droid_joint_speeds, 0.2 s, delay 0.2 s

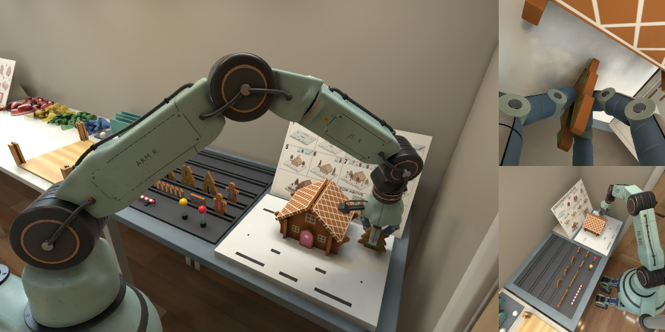R joints 57 44 73 21 52 -61, 359 -524 66, 19 -3 -98, 97 -14 20, 3, tips 0 -14 146, 6 5 144, -6 5 143. Torso joints 226. Base. Camera -268 -434 573, 81 33 -49, 38 -92 1

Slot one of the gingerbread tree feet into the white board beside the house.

[-0.17, 0.36, -0.74, -0.46, 0.66, 0.45, 1.00, 0.000, 0.000, 0.000, 0.000, 0.000, 0.000, 0.000, 0.000, 0.000, 0.000, 0.000, 0.000, 0.00]
